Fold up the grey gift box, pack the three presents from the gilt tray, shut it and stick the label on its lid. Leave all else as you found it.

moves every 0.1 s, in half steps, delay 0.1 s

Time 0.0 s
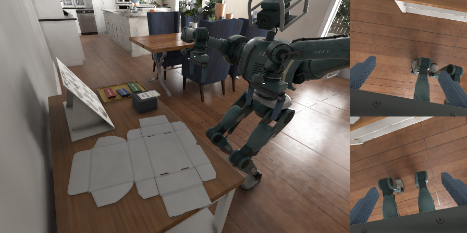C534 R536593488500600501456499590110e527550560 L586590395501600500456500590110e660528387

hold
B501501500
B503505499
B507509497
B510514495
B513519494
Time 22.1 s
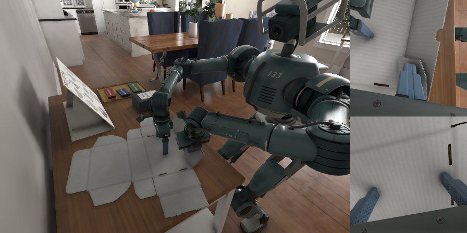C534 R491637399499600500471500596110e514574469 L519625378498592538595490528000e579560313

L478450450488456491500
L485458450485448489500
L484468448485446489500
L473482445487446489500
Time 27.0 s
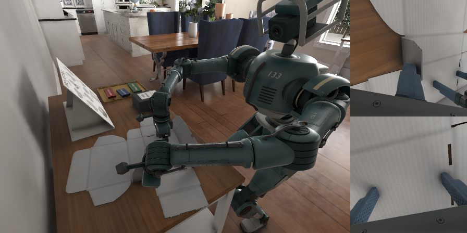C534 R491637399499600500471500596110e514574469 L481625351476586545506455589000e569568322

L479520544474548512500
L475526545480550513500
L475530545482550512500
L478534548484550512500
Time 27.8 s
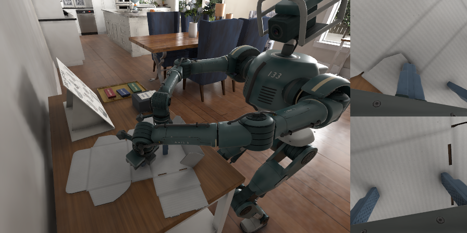C534 R491637399499600500471500596110e514574469 L475634368486593534565482574000e556572341

hold
hold
L501472487497518507500
L505442476492534512540
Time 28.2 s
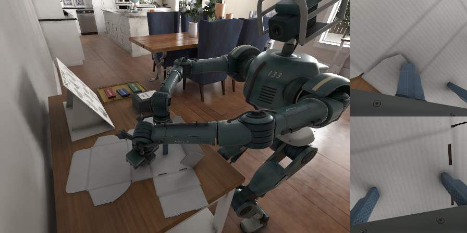C534 R491637399499600500471500596110e514574469 L475634368486593535565482574000e556571341

L509438467481540508540
L511460469469540501540
L512470471465538498540
L511470469462538496540
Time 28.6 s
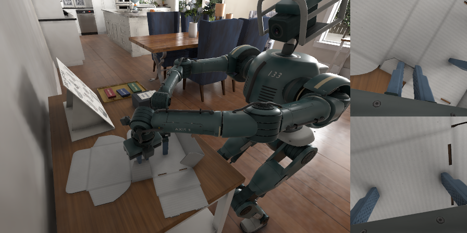C534 R491637399499600500471500596110e514574469 L477622362490597523585496553022e557564340

L511472469462538496540
L510474471465534498540
L510488473477522499540e507472496
L508502480491508498540
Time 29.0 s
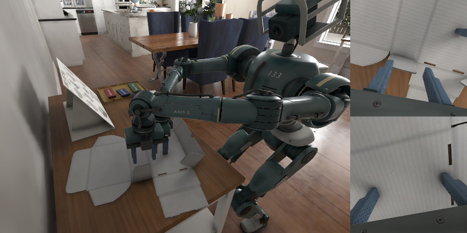C534 R491637399499600500471500596110e514574469 L480616356494600500595506530058e556558343

L504510483498500498540
L503512485500500500539
L502522489500500500500
L499532496
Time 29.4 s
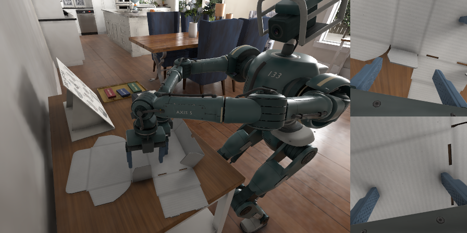C534 R491637399499600500471500596110e514574469 L481617353494600498596506528094e558556341

L498538498
L498536498
L498536498
L498534500
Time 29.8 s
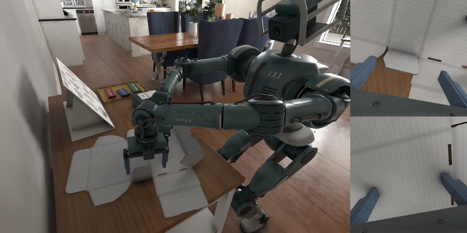C534 R491637399499600500471500596110e514574469 L481624352494600498596506528110e557559340

L498524500
hold
hold
hold
L509494504
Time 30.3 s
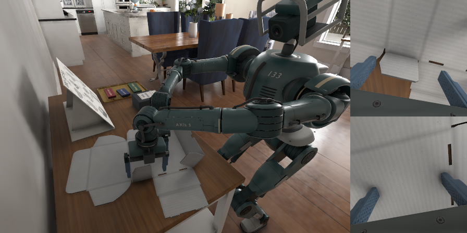C534 R491637399499600500471500596110e514574469 L481627353494600498596506528110e557562340

L522486507
L528480508501500496500
L531480509504500491500e509476488
L536480512505500487500
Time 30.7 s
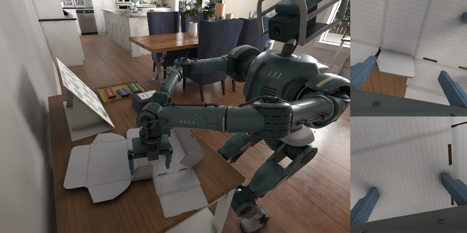C534 R491636399499600500471500596110e514574469 L485624354494600498596506528110e560559336

L540478511504500483500
L544484515505500478500
L547490516507502476500
L549496516508502472500
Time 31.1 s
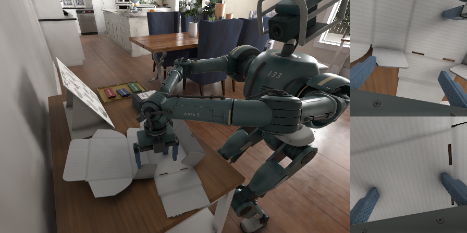C534 R491637399499600500470500595110e514574469 L491618356501600500596498529110e562554334

L549502516509500469500
L547510516510500471500
L546520514507500476500
L544530513506502480500e506506490
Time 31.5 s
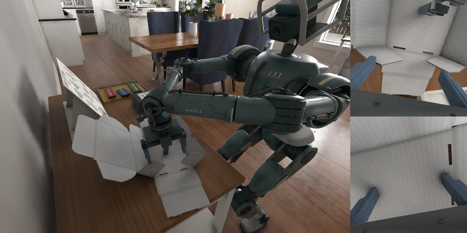C534 R491637399499600500470500595110e514574469 L500613358515599505595485529110e563553333

L539536510503502487500
L530542507502500491500
L522544505501500496500
L517548502497500505500
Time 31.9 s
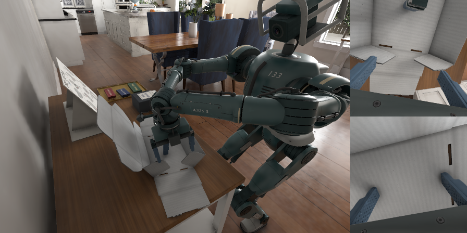C534 R491637399499600499470500595110e514574469 L507614361516598505594483528109e566551329

L513552501495500513500
L503546497496502511500
L490540492499502504500
L482538492497500507500
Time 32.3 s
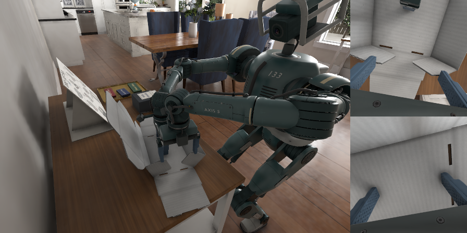C534 R491637399499600499470500595110e514574469 L508616361504600502596495529110e570549324

L480538492496500509486
L484540493
L493544495498500502473
L497544497
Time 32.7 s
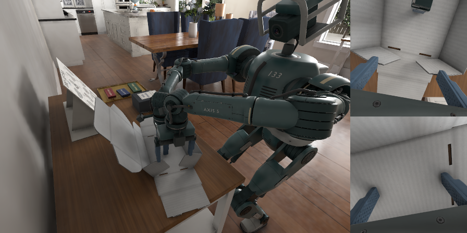C534 R491637399499600499470500595110e514574469 L505617360498600500596502529098e570550324

L499544496499500496485
L499544496499500496500
L499542496
hold
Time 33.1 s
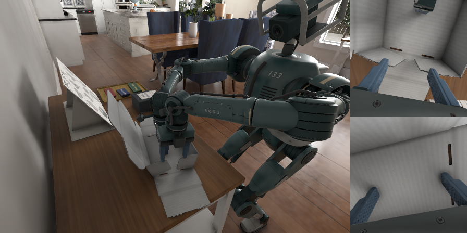C534 R491637399499600499470500595110e514574469 L504618360495600499596505529070e570550324

hold
L503544497502500491493
L506544499502500489485
L506542499503500487500
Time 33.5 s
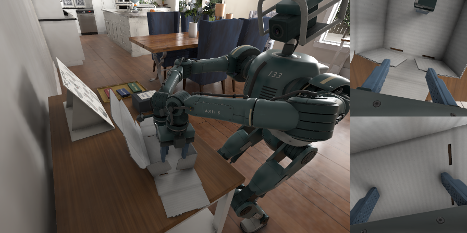C534 R491637399499600499470500595110e514574469 L504619360495600499596505529060e571550324

L505538497503500485495
L505540497505500485500
L503536497504500483495
L503538497505500478500
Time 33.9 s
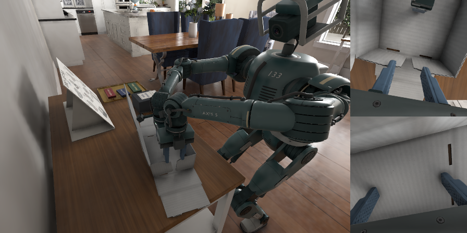C534 R491637399499600499470500595110e514574469 L505620360500600501596500528044e569552324

L503534497505500478500e480516519
L502534498
hold
hold
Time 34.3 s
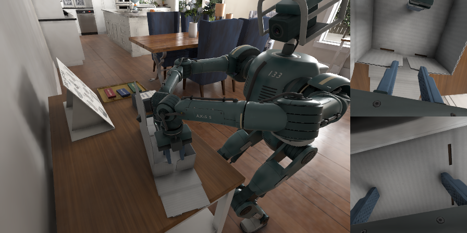C534 R491637399499600499470500595110e514574469 L506621361511599504595489528036e567553327

R500512502502502498500 L497534497500500498497
R496488501502504498460 L495536495498500502500
R498450502502504498460 L497530497498500502505
R501412504500502498460e498450509 Le498512498
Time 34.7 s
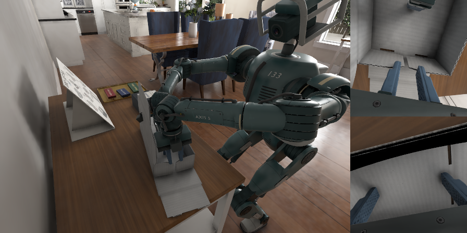C534 R491636399500600500471500596108e514574469 L506621361510599503595489528028e567553327

R504402509500502498460e499440513
R508408517500500500460
R522436542495500503460
R532468569489500505460
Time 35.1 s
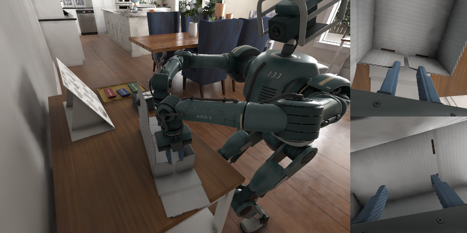C534 R492617401500600500472500596072e514563472 L506621361509600503596490528030e567553327

R536492586485502506460
R538502588485502507460
R541506589485502507460
R540508587485500506464
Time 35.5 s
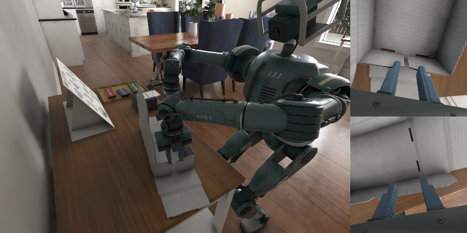C534 R500612417494599490472508596036e515562496 L506621361509600503596490528030e567553327

R537522580487500505500
R532540567489502505500
R515568531493502504500e522530550
R494584499e502530510
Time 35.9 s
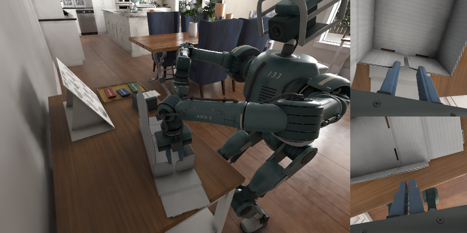C534 R509615434489597480472516595000e522566519 L506621361509600503596490528030e567553327

R462564496497498497500 L497532497
R436530506493498495500
R434504490488500492500
R448502461487498487500
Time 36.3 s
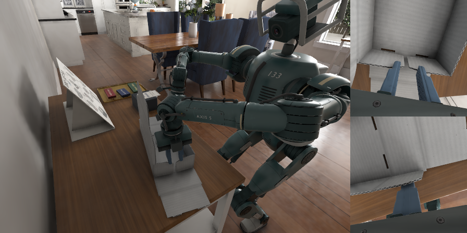C534 R503627435489597476472520594000e523571521 L506621360509600503596490528030e567553327

R459500436486496483500
R469498425485496481500
R484500428489494480500
R500504436495494479500e481508443
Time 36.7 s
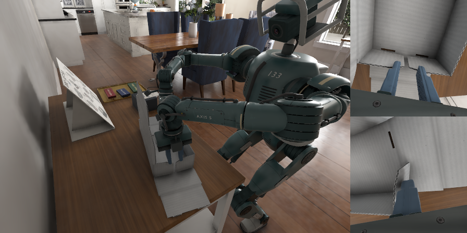C534 R494626424501594467473532591000e519574512 L506621360509600503596491528030e567553327

R519506450499494480500e485502450
R535506463502494483500
R544504476503494487500
R545504482504496491500
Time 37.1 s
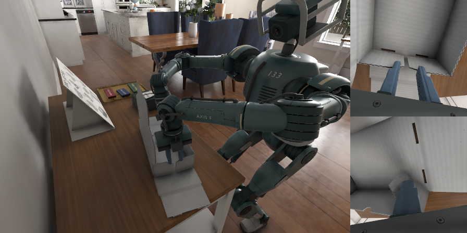C534 R498627414516593466474537589000e516575502 L506621361509600503596491528030e567553327

R528504489503498493500
R509504496
hold
hold
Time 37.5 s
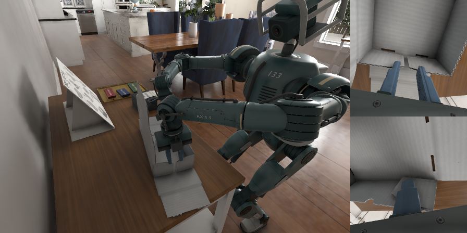C534 R504627412521592467474537589000e515576500 L506621361509600503596490528030e567553327

hold
hold
R495506497
hold
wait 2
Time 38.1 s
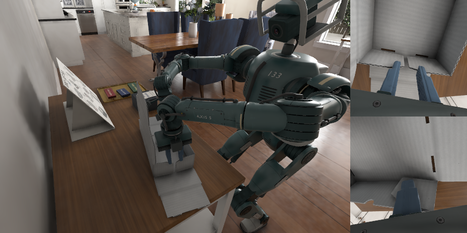C534 R504627411521592467474537589000e515576500 L506621361509600503596490528030e567553327

R464478506494500501500
R434454515488502503500
R424434528479506507500
R435434537471510507500
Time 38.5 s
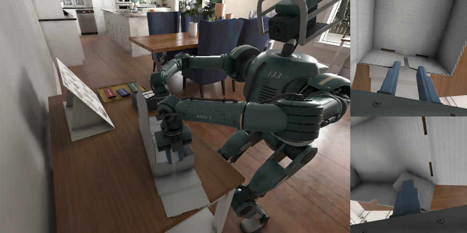C534 R497622413519591464474541588000e515575501 L506621361509600503596490528030e567553327

R432458552464510506500e525506572
R424492561464508502500e527520566
R418512564465508500500
R417518560467508499500
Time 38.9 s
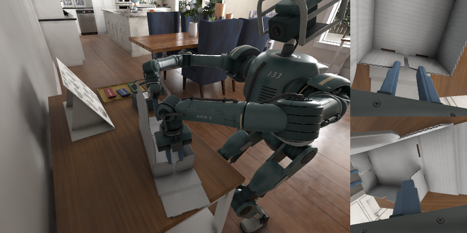C534 R483613423513581442477559578000e520576514 L506621361509600503596490528030e567553327

R413526549469508497500
R408532529470506496500
R412536500474502496500
R420538475478502495500
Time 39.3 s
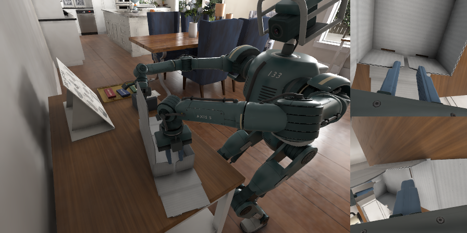C534 R466617434511565425482575563000e522584516 L506621361509600503596490528030e567553327

R456532440487500497500
R495522415
R530520444505502503500e507506513
R554526502512508506500e525502581
